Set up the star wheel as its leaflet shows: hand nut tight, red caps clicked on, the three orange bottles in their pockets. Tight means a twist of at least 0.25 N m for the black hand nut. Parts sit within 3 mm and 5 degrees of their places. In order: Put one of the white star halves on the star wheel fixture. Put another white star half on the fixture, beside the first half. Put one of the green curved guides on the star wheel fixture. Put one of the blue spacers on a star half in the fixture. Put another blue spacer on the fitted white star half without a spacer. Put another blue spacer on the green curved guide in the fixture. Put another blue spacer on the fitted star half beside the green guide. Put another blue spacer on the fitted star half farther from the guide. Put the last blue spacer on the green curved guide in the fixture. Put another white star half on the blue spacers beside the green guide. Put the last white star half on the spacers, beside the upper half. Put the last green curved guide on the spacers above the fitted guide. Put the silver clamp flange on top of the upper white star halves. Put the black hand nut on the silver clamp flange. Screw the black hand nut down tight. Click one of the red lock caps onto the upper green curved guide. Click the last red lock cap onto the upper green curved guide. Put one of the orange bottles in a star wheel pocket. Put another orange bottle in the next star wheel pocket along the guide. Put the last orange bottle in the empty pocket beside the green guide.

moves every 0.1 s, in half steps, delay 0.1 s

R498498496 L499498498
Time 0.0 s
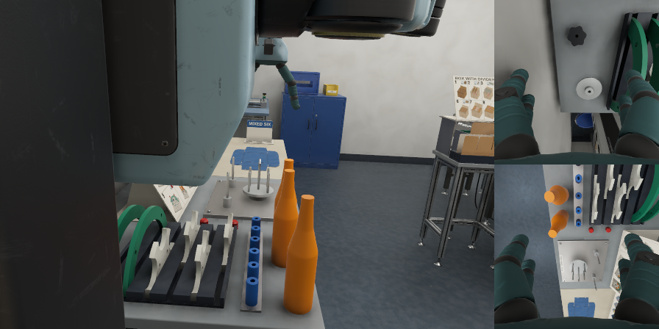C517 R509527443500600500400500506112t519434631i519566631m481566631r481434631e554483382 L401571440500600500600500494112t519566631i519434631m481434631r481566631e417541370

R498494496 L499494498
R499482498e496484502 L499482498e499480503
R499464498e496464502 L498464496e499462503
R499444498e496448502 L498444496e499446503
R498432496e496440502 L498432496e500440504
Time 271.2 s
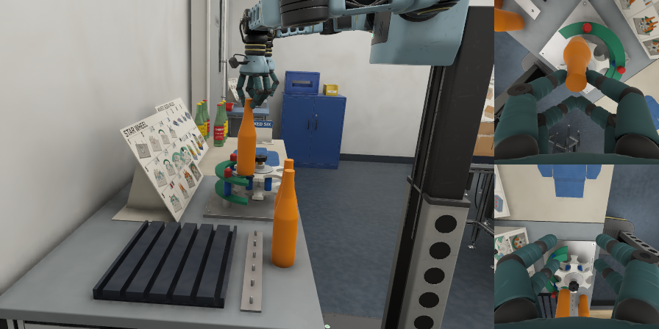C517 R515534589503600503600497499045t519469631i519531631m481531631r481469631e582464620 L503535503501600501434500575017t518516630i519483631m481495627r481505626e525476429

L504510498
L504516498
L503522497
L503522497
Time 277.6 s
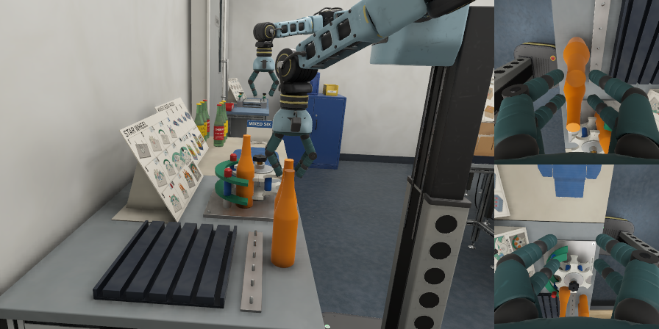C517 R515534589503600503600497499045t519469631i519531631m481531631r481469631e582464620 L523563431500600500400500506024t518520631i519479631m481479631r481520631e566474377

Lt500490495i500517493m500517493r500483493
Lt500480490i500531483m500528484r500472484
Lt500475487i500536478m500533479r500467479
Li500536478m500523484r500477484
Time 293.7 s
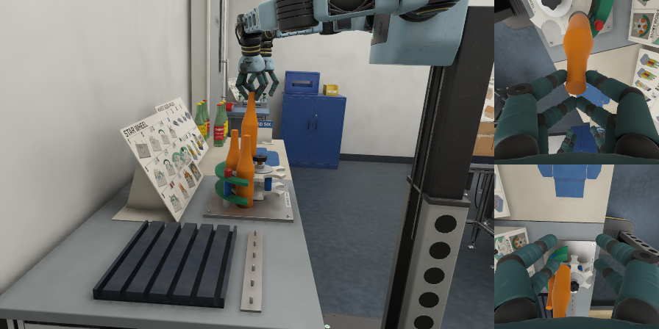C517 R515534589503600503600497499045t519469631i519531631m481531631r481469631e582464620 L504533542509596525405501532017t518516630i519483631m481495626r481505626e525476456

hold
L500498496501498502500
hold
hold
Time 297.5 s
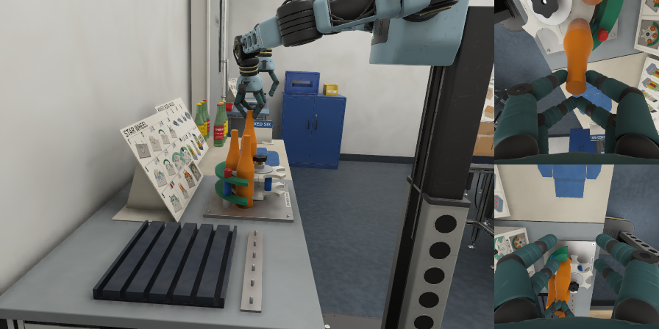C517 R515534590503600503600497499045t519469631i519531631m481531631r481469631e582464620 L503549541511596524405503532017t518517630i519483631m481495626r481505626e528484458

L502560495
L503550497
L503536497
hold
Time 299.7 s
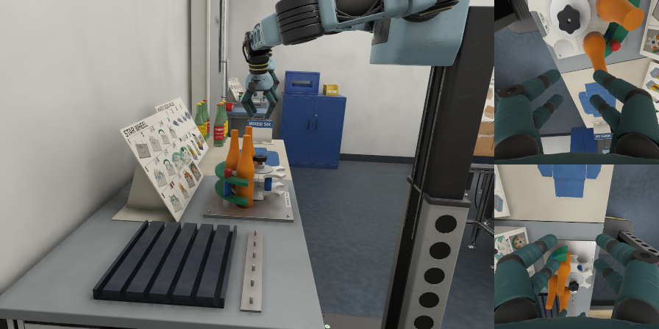C517 R515534589503600503600497499045t519469631i519531631m481531631r481469631e582464620 L511545530510596525405502531038t518527631i519473631m481474631r481526631e525483442

L503498497
L503498497
hold
hold
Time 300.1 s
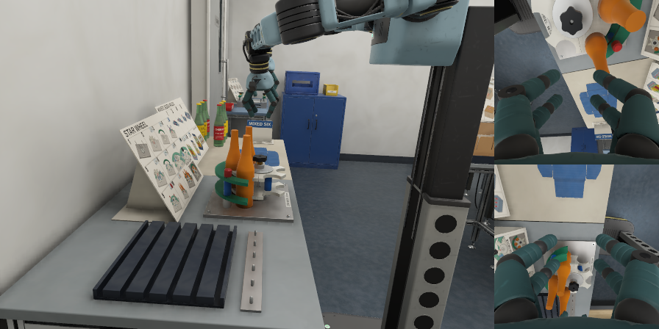C517 R515534590503600503600497499045t519469631i519531631m481531631r481469631e582464620 L511545530511596525405503531038t518527631i519473631m481473631r481527631e525483442

hold
hold
hold
hold
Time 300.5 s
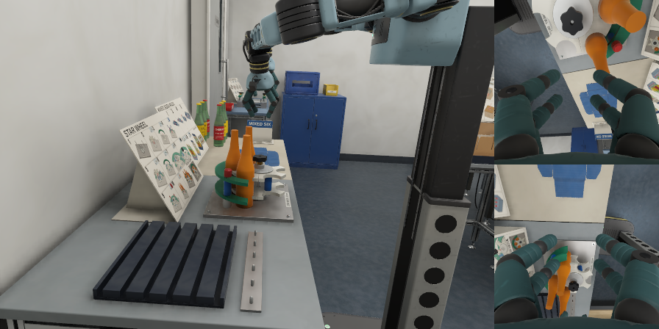C517 R515534589503600503600497499045t519469631i519531631m481531631r481469631e582464620 L511544529511596525405503531038t518527631i519473631m481473631r481527631e525483442

hold
hold
hold
hold
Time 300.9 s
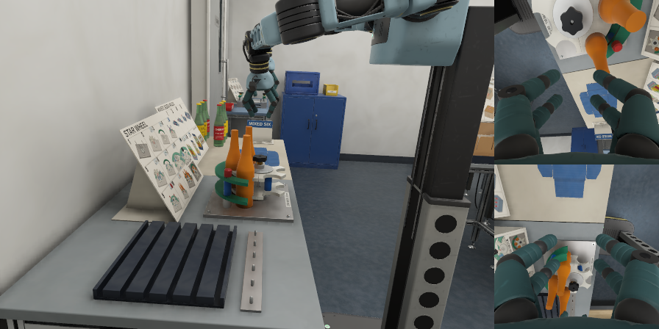C517 R515534589503600503600497499045t519469631i519531631m481531631r481469631e582464620 L511545529511596525405503532038t518527631i519473631m481473631r481527631e525483442

hold
hold
hold
hold
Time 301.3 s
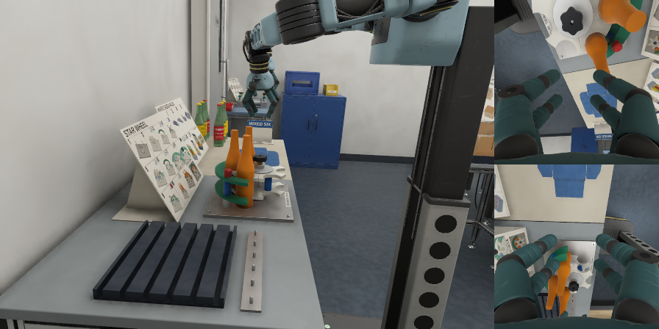C517 R515534589503600503600497499045t519469631i519531631m481531631r481469631e582464620 L511544529511596525405503532038t518527631i519473631m481473631r481527631e525483442

done
